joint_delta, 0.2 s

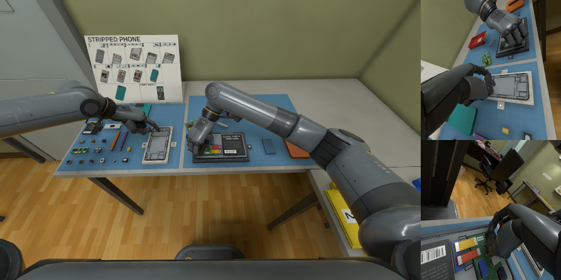R joints 58 30 -55 88 105 -86 -73, 473 34 831, -8 5 -100, -71 70 9, 0, tips 17 39 108, 24 51 109, 6 44 75, -13 41 67. L joints 63 95 -73 124 101 -40 -15, 512 255 887, -4 5 -100, -60 80 6, 0, tips 35 -77 95, 30 -110 121, 6 -40 65, -13 -38 59. Torso joints 590. Base. Head 0 52. Camera 126 0 1339, 62 0 -78, -1 -100 0

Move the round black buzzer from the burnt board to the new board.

R496496497494496503494500t501502498i500497498m500500497r500500497 Lt500500500i500500500m500500501r500500500 B500500500 E500499
